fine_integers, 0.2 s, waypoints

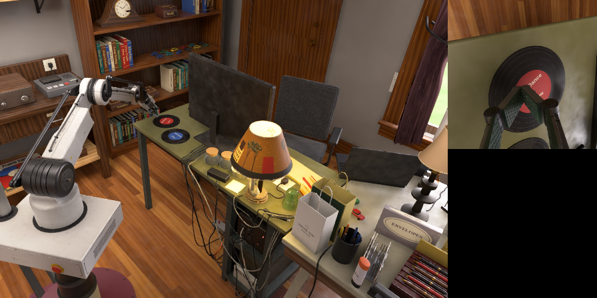R 1021 -10 48, 41 -29 -86, 72 -48 51, 0. Base. Camera -775 -753 1096, 82 14 -56, 20 -98 5
102131,-987,4848,23421,12405,3247,0,0,0,0

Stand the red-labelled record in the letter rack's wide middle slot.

103781,-5451,3677,23424,12403,3248,42,3,-4,6
